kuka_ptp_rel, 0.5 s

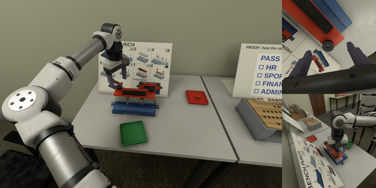R joints -58 103 79 81 78 102 97, 786 163 146, 1 0 -100, -85 53 -1, 79. Torso joints 495. Base. Head 5 40. Camera 255 7 516, 76 6 -64, 8 -100 0

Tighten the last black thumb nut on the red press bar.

PTP_REL {A1 -8.12, A2 4.86, A3 -7.38, A4 12.45, A5 -8.78, A6 3.45, A7 -17.89}
GRIP(110.0)
